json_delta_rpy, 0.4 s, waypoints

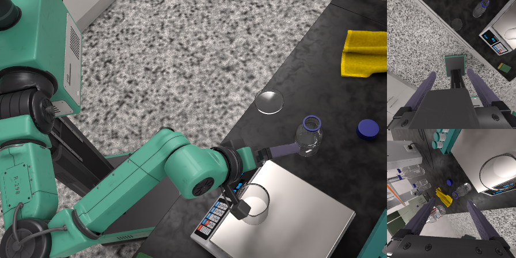R 541 -316 1139, 68 30 -67, -73 15 -67, 80. L 389 39 1322, 0 0 -100, 0 -100 0, 80. Camera 446 -608 1851, -7 47 -88, 98 -12 -15

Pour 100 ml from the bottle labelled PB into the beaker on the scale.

{"right": {"position": {"x": 27.7, "y": 63.8, "z": -34.2}, "rotation": {"roll": -13.5, "pitch": -13.5, "yaw": 13.4}}, "left": {"position": {"x": 0.2, "y": 0.4, "z": 0.1}, "rotation": {"roll": -0.1, "pitch": 0.0, "yaw": 0.0}}}
